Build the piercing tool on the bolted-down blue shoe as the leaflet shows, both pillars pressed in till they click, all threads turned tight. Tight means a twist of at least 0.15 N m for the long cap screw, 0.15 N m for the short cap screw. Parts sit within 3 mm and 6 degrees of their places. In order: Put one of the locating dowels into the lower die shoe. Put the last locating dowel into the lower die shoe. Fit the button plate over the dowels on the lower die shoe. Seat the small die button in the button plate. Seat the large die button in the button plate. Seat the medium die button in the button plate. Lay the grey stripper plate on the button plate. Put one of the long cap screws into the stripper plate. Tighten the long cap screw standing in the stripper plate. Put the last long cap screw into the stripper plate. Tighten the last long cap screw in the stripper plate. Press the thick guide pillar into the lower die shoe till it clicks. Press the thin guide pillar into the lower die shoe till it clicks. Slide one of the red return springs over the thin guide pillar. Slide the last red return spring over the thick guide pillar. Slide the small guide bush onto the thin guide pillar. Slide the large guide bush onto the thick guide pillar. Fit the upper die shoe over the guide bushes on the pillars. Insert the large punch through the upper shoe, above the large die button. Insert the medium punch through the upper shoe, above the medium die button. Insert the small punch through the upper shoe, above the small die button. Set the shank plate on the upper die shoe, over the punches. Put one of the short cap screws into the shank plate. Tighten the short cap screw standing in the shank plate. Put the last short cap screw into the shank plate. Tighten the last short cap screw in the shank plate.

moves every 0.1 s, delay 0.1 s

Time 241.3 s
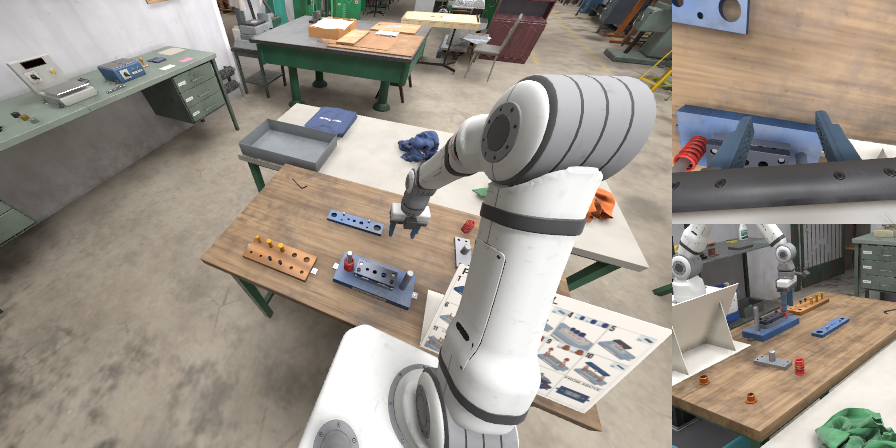C552 R565658362499600499599501487062e559532301

R549510519
R549510518
R550510518
R550510519
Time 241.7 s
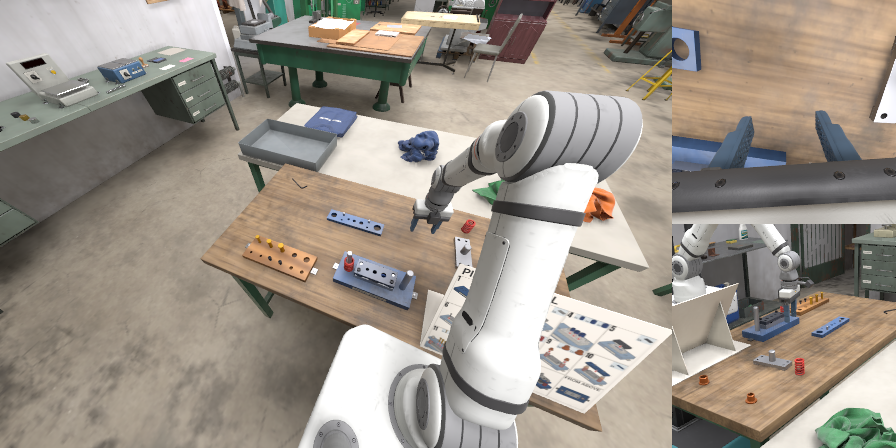C552 R586663370499600499599501487062e570539308

R549510520
R549510519
R549510519501500499500
R549510519
